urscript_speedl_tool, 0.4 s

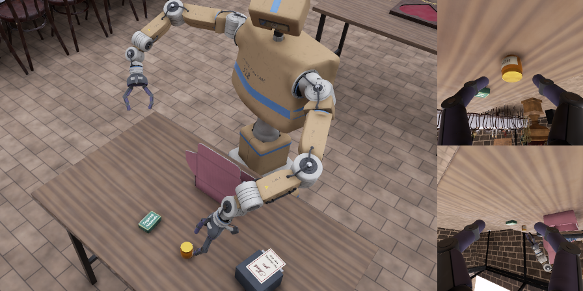R -320 1124 1364, 11 67 -74, 99 0 15, 77, tips 0 -47 146, 0 46 147. L -37 1203 731, -51 86 -2, 3 0 -100, 68, tips 0 43 146, 0 -41 147. Base. Camera 1282, 2 71 71, 100 -3 0

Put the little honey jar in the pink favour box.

speedl(in_tool([0.000, 0.000, 0.000, 0.00, 0.00, 0.00]), a=5) # right
rq_move(98) # right
set_thumb([0.000, 0.000, 0.000]) # right
set_index([0.000, 0.000, 0.000]) # right
speedl(in_tool([-0.001, 0.008, 0.097, 0.00, 0.00, 0.00]), a=5) # left
rq_move(135) # left
set_thumb([0.000, -0.007, 0.000]) # left
set_index([0.000, 0.002, 0.000]) # left
set_base([0.000, 0.000, 0.000])
